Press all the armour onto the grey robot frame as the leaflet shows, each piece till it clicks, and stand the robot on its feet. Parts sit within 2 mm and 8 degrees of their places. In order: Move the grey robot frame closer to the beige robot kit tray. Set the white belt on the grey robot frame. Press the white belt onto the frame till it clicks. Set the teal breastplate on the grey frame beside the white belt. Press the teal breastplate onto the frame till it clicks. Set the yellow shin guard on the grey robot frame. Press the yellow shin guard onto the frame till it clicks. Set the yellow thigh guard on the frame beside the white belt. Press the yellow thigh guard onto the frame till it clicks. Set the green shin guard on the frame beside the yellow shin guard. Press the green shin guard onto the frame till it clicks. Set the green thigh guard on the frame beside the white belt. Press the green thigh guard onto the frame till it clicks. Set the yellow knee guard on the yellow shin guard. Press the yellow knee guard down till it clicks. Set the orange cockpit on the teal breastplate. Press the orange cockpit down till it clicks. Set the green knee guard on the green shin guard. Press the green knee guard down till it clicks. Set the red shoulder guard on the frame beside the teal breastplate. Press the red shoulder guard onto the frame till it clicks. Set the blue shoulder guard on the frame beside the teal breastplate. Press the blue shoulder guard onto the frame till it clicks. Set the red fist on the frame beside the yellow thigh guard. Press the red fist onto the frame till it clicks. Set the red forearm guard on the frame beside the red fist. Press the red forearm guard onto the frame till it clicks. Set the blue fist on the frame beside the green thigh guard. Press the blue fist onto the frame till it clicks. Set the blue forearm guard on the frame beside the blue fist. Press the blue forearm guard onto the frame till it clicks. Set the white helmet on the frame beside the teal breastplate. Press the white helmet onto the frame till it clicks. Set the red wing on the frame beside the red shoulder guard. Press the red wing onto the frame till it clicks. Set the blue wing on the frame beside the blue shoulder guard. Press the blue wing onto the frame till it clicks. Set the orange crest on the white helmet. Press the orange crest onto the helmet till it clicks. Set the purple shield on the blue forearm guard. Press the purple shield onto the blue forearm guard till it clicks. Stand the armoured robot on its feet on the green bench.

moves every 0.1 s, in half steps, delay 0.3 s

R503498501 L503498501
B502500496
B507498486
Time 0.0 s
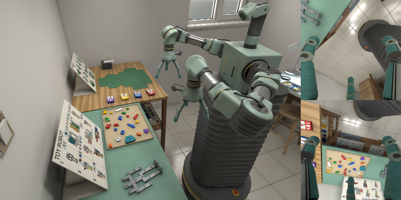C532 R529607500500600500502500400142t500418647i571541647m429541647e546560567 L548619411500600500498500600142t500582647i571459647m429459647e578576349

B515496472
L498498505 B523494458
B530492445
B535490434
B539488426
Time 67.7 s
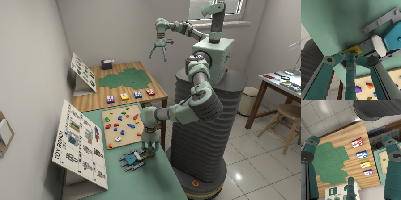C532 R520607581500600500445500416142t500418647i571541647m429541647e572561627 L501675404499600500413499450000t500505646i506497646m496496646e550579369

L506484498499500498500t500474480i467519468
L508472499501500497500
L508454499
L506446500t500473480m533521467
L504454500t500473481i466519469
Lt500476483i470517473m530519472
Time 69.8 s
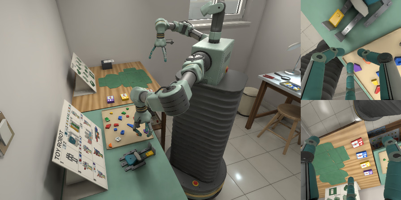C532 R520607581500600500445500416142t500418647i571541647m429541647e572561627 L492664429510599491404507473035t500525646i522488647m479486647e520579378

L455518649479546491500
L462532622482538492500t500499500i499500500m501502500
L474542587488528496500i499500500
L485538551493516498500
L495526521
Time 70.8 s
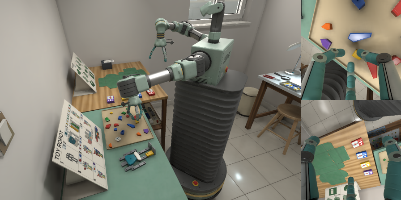C532 R520607581500600500446500416142t500418647i571541647m429541647e572560627 L478672470512593465403519517031t500524647i521488647m480489647e478591425

L504508500
L506520498
L506530498
L504532499
L503526501
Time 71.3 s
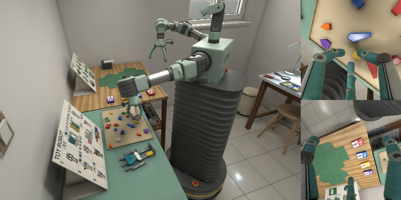C532 R520607581500600500445500416142t500418647i571541647m429541647e572561627 L478672470512593465403519518031t500524647i521488647m480489647e477591425

L503520501
hold
hold
hold
hold
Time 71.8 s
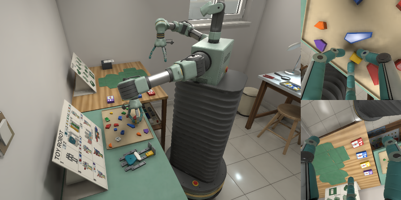C532 R520607581500600500446500416142t500418647i571541647m429541647e572561627 L479678470512593465403519518031t500524647i521488647m480489647e478594426

Lt500497500i496502500m504502500
Lt500496500m505503500
Lt500496500i496502500
Lt500495500i496502500
Lt500499500i499500500
Lt500497498i496502498m505504497
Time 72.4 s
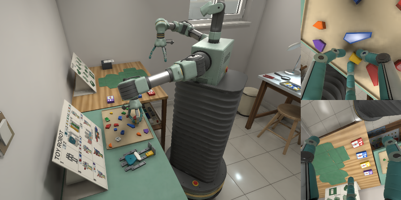C532 R520607581500600500446500416142t500418647i571541647m429541647e572561627 L478678470511593465403518518026t500522646i518490647m482489647e478595426

Lt500496498i496503498m506504497
L506496498t500495498i495503498m507505497
L504490499m505504498
L504480499m503505498
L504472499t500496499i501500500m501504499
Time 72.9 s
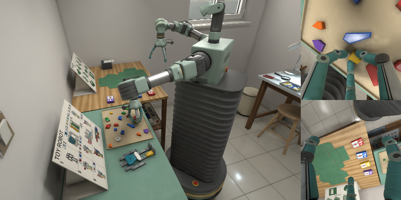C532 R520607581500600500445500416142t500418647i571541647m429541647e572561627 L478679470511593465403518518019t500520646i514492645m486491646e478595426

L504474500
Lm500505499
L503490501m501505499
hold
hold
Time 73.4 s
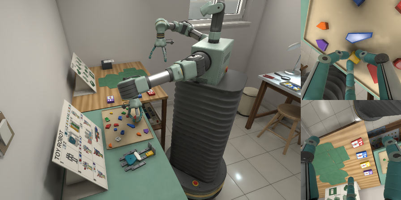C532 R520607581500600500446500416142t500418647i571541647m429541647e572561627 L479676469511593465403519518017t500520646i511494645m487490646e478593425

hold
L503474490500508500500
L508452476501516502500
L513436441501532502500
L521438406500546504500
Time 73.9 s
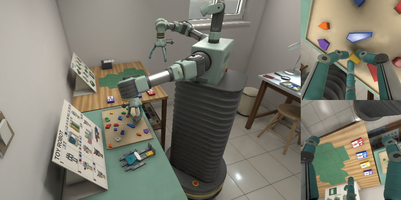C532 R520607581500600500445500416142t500418647i571541647m429541647e572561627 L479675469512593465403519518018t500520646i512494645m486491647e478593425

L527454371499558503500
L529470355500566504500
L533484348500572504500
L533492349500576504500
L531496359500574504500
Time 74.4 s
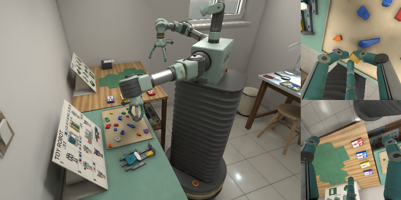C532 R520607581500600500446500416142t500418647i571541647m429541647e572561627 L480665457502593463409517538018t500520646i512494645m486491647e483585413

L529498371500568504500
L527500376501564504500e674480391
L527502367501566504500
L529508360501566504500
L528522358500566504500
